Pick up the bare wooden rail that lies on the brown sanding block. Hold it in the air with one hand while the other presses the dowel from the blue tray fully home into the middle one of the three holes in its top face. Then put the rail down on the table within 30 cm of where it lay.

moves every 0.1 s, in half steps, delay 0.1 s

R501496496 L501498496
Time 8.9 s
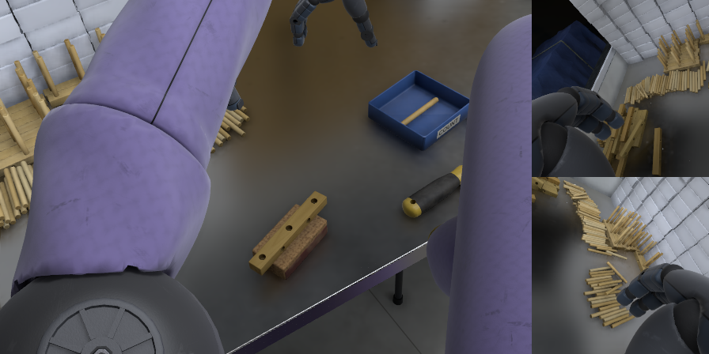C548 R512629432500600500404500527083t517489604i526592607m507592607e601550435 L473586353500600500596500473082t517511604i526408607m507408607e482554272

Rt500498499i500502499m500502499
Rt500492497i500508496m500508496
R503498499t499486492i500515491m500514492
Rt500483488i500518488m500516489
Rt499487489i500514489m500512491
Rm500508493
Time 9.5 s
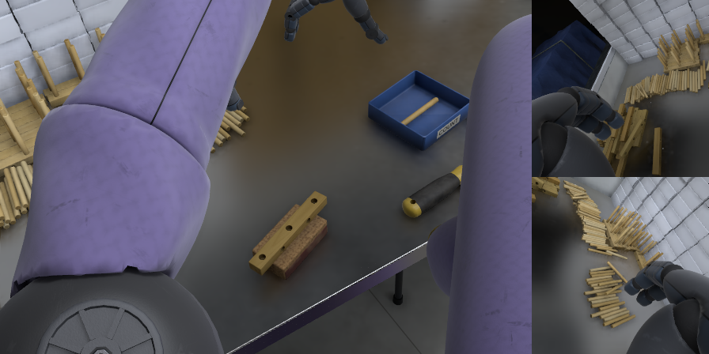C548 R512629432500600500404500527083t516472594i526609596m507609596e601550435 L473586353501600500596499473082t517511604i526408607m507408607e482554272

Rt500497496
Rt501499498
Rt501499499
Lt509494502i500497499m500497499
Lt536472499i500489497m500489497
Lt551446486i500473488m500473488
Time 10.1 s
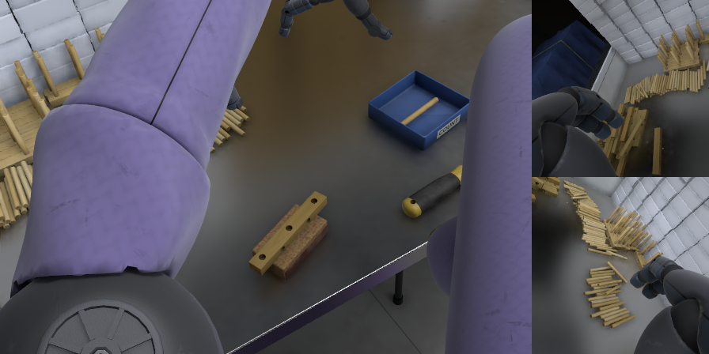C548 R512629432500600500404500527083t517469590i526613592m507613592e601550435 L473586353501600500596499473082t522508605i526407606m507407606e482554272

Lt540427469i500472486m500472486
Lt503424459i500478486m500478486
Lt483447470i500488490m500488490
Lt483476487i500491491m500491491
Lt490493498i500497497m500497497
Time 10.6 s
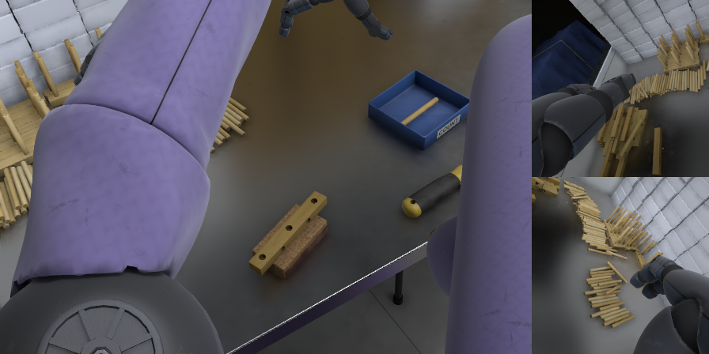C548 R512629432500600500404500527083t517469590i526613592m507613592e601550435 L473586353501600500596499473026t557415565i526373588m507373588e482554272

Lt499500501i500512509m500512509
Lt502502502i500533517m500533517
Lt504504503i500543513m500543513
Lt503503502i500534506m500534506
Lt502503501
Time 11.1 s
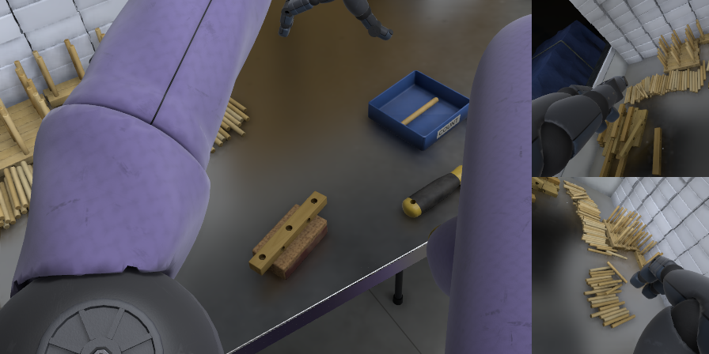C548 R512629432500600500404500527083t517469590i526613592m507613592e601550435 L473586353501600500596499473000t558417567i526407603m507407603e482554272

Lt500501500i500510499m500510499
Lt501501500i500505499m500505499
Rt500500501i500499501m500499501
R500504489500502500500t500506506i500488509m500488509 L500500496504500500500
R496514477500506500500t500511509 L498506493513498499500
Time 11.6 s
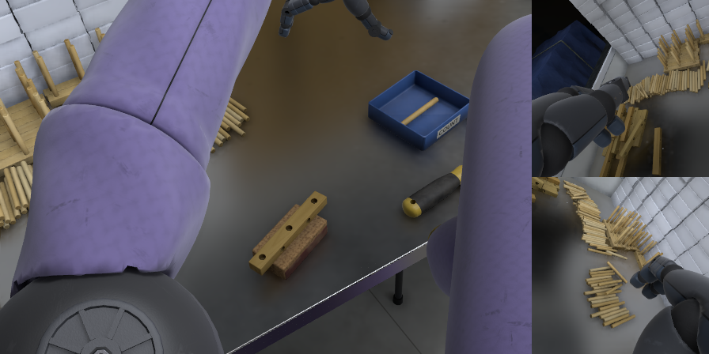C548 R512630432500600500404500527083t517470592i526610594m507610594e601551435 L473586353501600501596500473000t559419568i526421602m507421602e481554271

R490528460500510500500i500488509m500488509 L494518489523496496500
R484542444500516500500t500507505i500488508m500488508 L487526484535492494500
R481548439502518501500t500504503i500488506m500488506e471634540 L485530483538492491500
R486540449502516501500t500505502i500487503m500487503 L491524486531494493500
R492528465500512500500t500506503i500487501m500487501 L496518490524496494500
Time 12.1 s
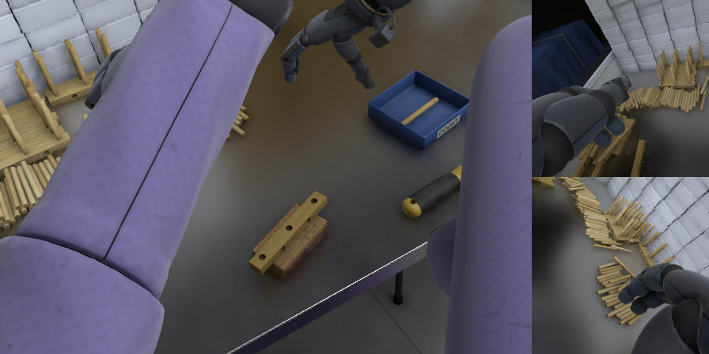C548 R507639420500600500408500538083t517481601i526592606m507592606e596570442 L470592351505596526598501478000t559419568i526421602m507421602e475561262

R497522471500510500500t500508503i500488500m500488500 L497514492520496497500
R495524468500510500500t500507503i500488500m500488500e482626486 L495514491520496497500
R492524467500510500500t500512503i500488500m500488500e472594484 L494514489520496497500
R489528461502510501500i500495500m500495500e463584479 L492518488524496494500
R484546444502516501500t500511501i500495500m500495500e448610464 L488530487535492492500
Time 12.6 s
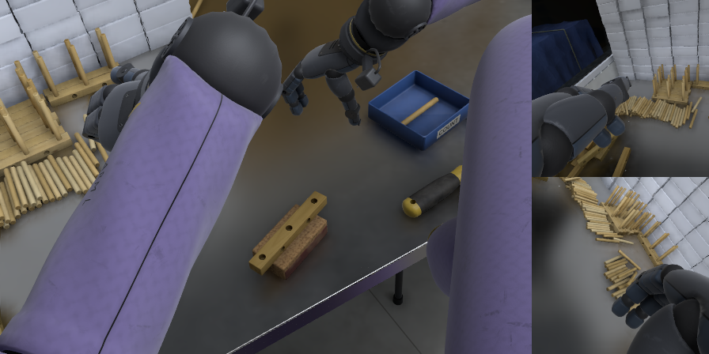C548 R505648411500600500413500549062t517495605i526573607m507573607e590608440 L468597350507588547598501483000t559419568i526421602m507421602e471572252

R479560429500522500500t500513500i500497500m500497500e435626446 L483540483546490492500
R479566429500522500500t500512500e440612440 L482546480553490491500
R485568440500516500500t500502500i500497500m500498500e462584444 L482548480556488490500
R492562465500510500500t500512500i500489498m500494499e483550461 L482550480558488489500
R499550487t500503500i500498500m500499500 L483550483560488489500
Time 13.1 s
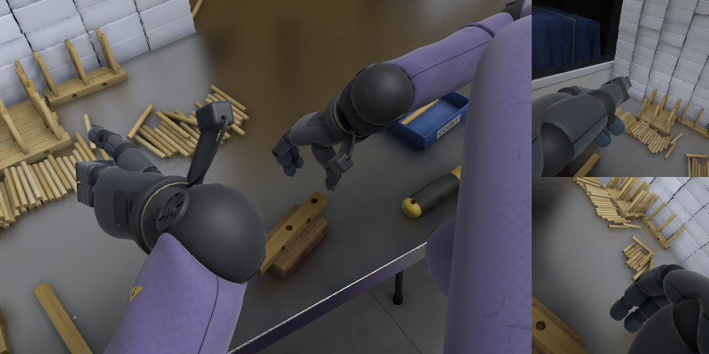C548 R500664396500600500421500561047t517507606i526570607m507570607e579631429 L464607347508560580600498492000t559419568i526421602m507421602e470591239

R501534496t501514499i500492499m500497500 L483552483560488489500
R503520499t500498500i500504501m500504501 L483552484558488489500
R502508501 L481554484558488491500e570626476
L483552484559488491500
R501498498i500502500m500502500 L487546489553490491500e601628510
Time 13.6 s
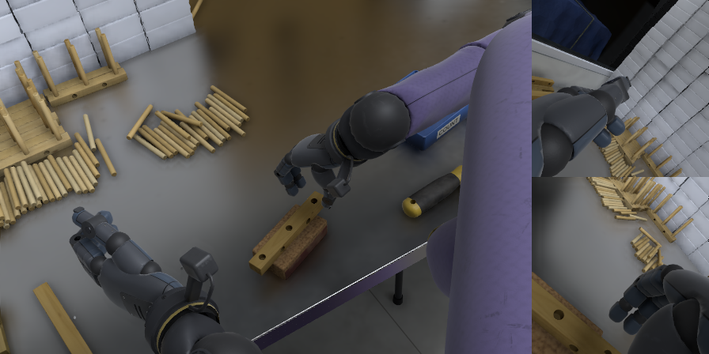C548 R500671395500600500422500562041t517512606i526569607m507569607e580635426 L458620343502510600599490499000t559419568i526421602m507421602e483624227

L491540490544492492500e613618530
L492530493533494494500e598588535
L496520494520494497500e568554529
L498508495509496499500e534526518
Le512508507
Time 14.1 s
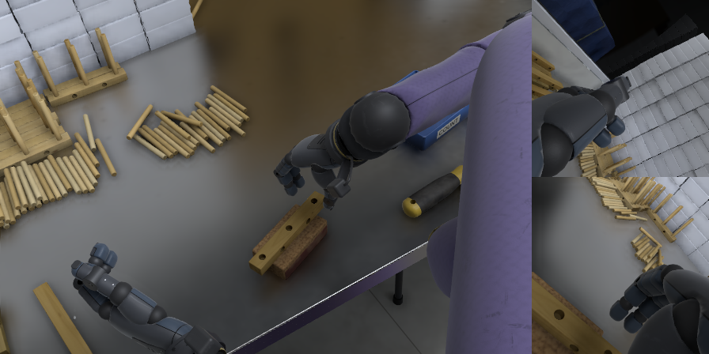C548 R500671395500600500422500562044t517510606i526570607m507570607e580635426 L456628341495479598599484502000t559419568i526421602m507421602e509651233

hold
hold
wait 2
R503496499 L503496499
R503494497 L505494498
hold
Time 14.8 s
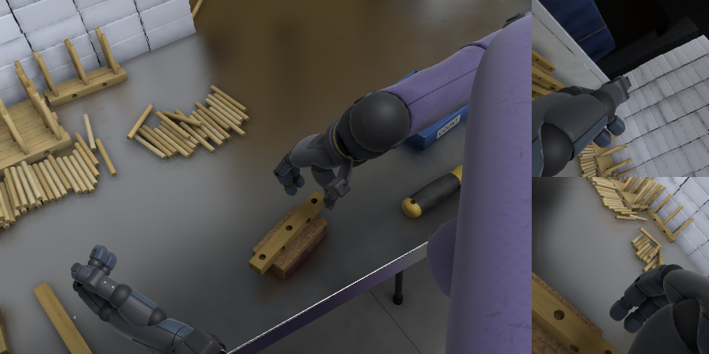C548 R500671395500600500422500562044t517510606i526570607m507570607e580635426 L456628341495479598599484502000t559419568i526421602m507421602e509651233

hold
L501498498
hold
R500502500t500501500i500499500m500499500
R498510506
R495518507t500503500i500498500
R496528505t501511498i500493498m500496499
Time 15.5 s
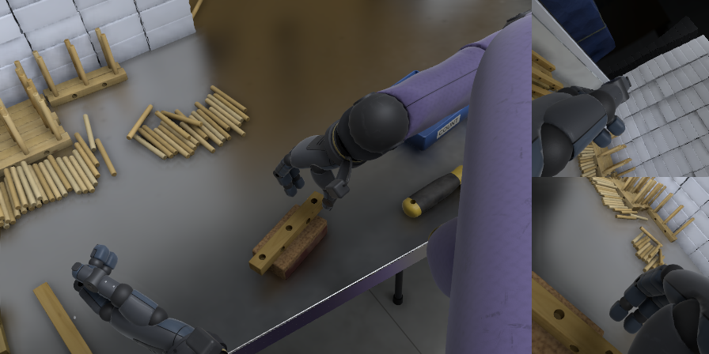C548 R499672396500600500422500562043t517511606i526569607m507569607e581635426 L456628341495479598599484502000t559419568i526421602m507421602e509651233

R499530502500502500500t500504499i500497499m500498499
R502520501t500511498i500491498m500495499
R500510500t499496501i500501501m500501501
Ri500501501m500501501
hold
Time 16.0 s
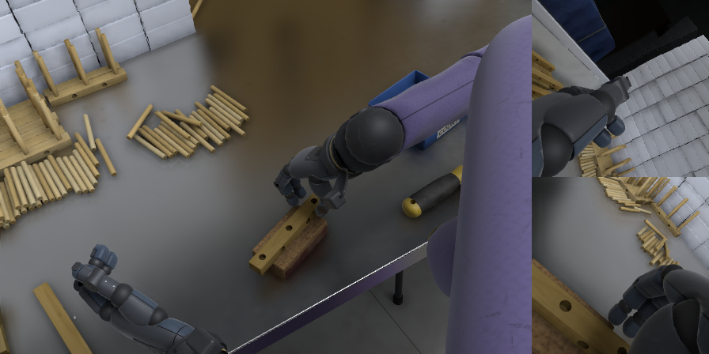C548 R499678397500600500422500563031t517518605i526565606m507565606e581636425 L456627341495479598599484502000t559419568i526421602m507421602e509651233

hold
hold
R503500499
R503506499
R503510499
R501510498
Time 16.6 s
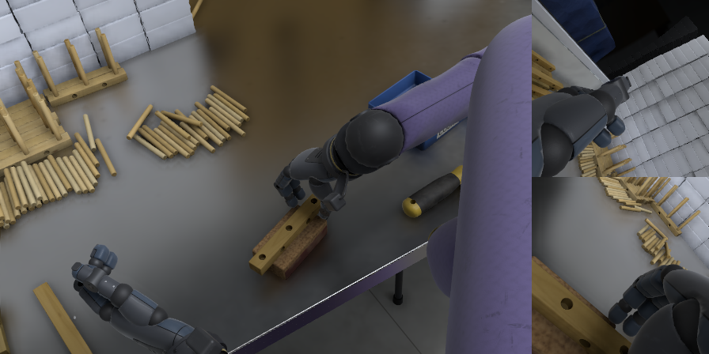C548 R499679397500600500422500563036t516514606i526566607m507566607e582636424 L456627341495479598599484502000t559419568i526421602m507421602e509651233

R501508498
R501506498
R503498499i500501500
Rt501501500
hold
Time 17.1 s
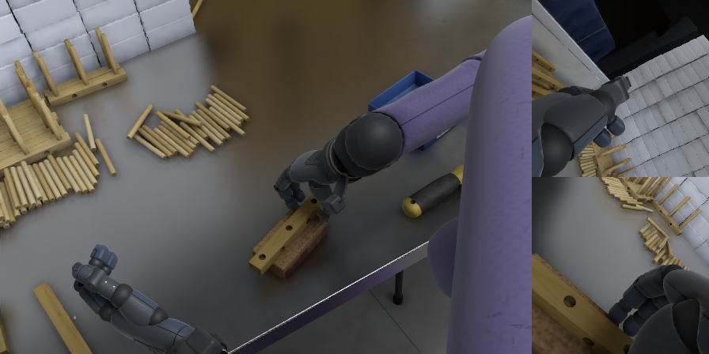C548 R499680397500600500422500563037t516513606i526566607m507566607e582637424 L456628341495479598599484502000t559419568i526421602m507421602e509651233

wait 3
R501496498t500505500i500495500m500495500
hold
Rt500505500i500495500m500495500
Rt500505500i500495500m500495500
Rt500505500i500495500m500495500
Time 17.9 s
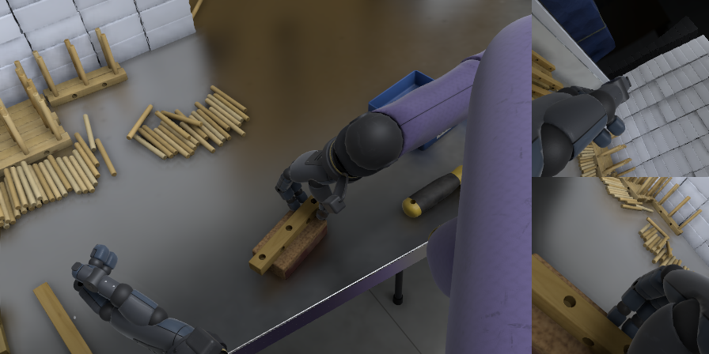C548 R499680397500600500422500563026t517519606i526560607m507560607e582637424 L456627341495479598599484502000t559419568i526421602m507421602e509651233

Rt500505500i500495500m500495500
Rt500505500i500495500m500495500
Rt501506498i500496498m500498499
Rt502520493i500487494m500493497
Rt504533485i500479489m500489495
Rt504535483i500476488m500487495
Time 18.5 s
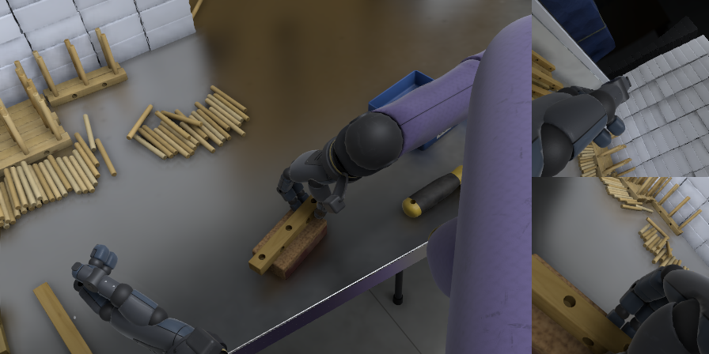C548 R499680397500600500422500563018t517523605i526556606m507556606e582637424 L456627341495479598599484502000t559419568i526421602m507421602e509651233

Rt504535483i500476487m500486494
hold
hold
hold
R503484499
R503468499
